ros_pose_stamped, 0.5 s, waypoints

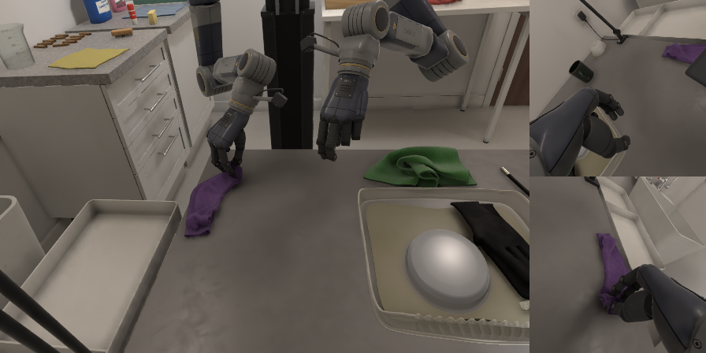R 402 -110 792, 0 0 -100, 75 -66 0, 0, tips 16 41 124, 25 56 125, 3 53 124, -10 40 60, -21 39 55. L 469 119 892, 0 0 -100, -94 34 0, 36, tips 15 -22 124, 24 -72 125, 6 -72 126, -10 -41 66, -21 -39 59. Base. Camera 1062 78 1267, -79 -14 -60, -11 99 -8
right_pose: {position: {x: 0.4021, y: -0.1104, z: 0.7921}, orientation: {x: -0.912, y: -0.410, z: -0.002, w: 0.001}}
right_gripper: {position: 0.0000}
right_thumb: {thumb_x: 0.0157, thumb_y: 0.0406, thumb_z: 0.1245}
right_index: {index_x: 0.0245, index_y: 0.0556, index_z: 0.1247}
right_middle: {middle_x: 0.0030, middle_y: 0.0531, middle_z: 0.1243}
right_ring: {ring_x: -0.0097, ring_y: 0.0400, ring_z: 0.0603}
right_little: {little_x: -0.0211, little_y: 0.0393, little_z: 0.0546}
left_pose: {position: {x: 0.4692, y: 0.1195, z: 0.8923}, orientation: {x: 0.573, y: -0.819, z: 0.000, w: 0.002}}
left_gripper: {position: 0.0357}
left_thumb: {thumb_x: 0.0150, thumb_y: -0.0216, thumb_z: 0.1241}
left_index: {index_x: 0.0241, index_y: -0.0723, index_z: 0.1255}
left_middle: {middle_x: 0.0064, middle_y: -0.0721, middle_z: 0.1256}
left_ring: {ring_x: -0.0099, ring_y: -0.0407, ring_z: 0.0657}
left_little: {little_x: -0.0214, little_y: -0.0394, little_z: 0.0593}
base: {forward: 0.0000, left: 0.0000, turn_left: 0.000}

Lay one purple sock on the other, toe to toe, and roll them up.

right_pose: {position: {x: 0.4051, y: -0.1123, z: 0.8041}, orientation: {x: -0.912, y: -0.410, z: -0.001, w: 0.001}}
right_thumb: {thumb_x: 0.0204, thumb_y: 0.0763, thumb_z: 0.1050}
right_index: {index_x: 0.0205, index_y: 0.0402, index_z: 0.1180}
right_middle: {middle_x: 0.0053, middle_y: 0.0380, middle_z: 0.1159}
right_ring: {ring_x: -0.0106, ring_y: 0.0435, ring_z: 0.0555}
right_little: {little_x: -0.0214, little_y: 0.0412, little_z: 0.0515}
left_pose: {position: {x: 0.4689, y: 0.1195, z: 0.8922}, orientation: {x: 0.573, y: -0.819, z: 0.000, w: 0.002}}
left_gripper: {position: 0.0358}
left_thumb: {thumb_x: 0.0152, thumb_y: -0.0223, thumb_z: 0.1241}
left_middle: {middle_x: 0.0063, middle_y: -0.0714, middle_z: 0.1254}
left_ring: {ring_x: -0.0099, ring_y: -0.0407, ring_z: 0.0658}
left_little: {little_x: -0.0208, little_y: -0.0395, little_z: 0.0586}
base: {forward: 0.0001, left: 0.0000, turn_left: 0.000}
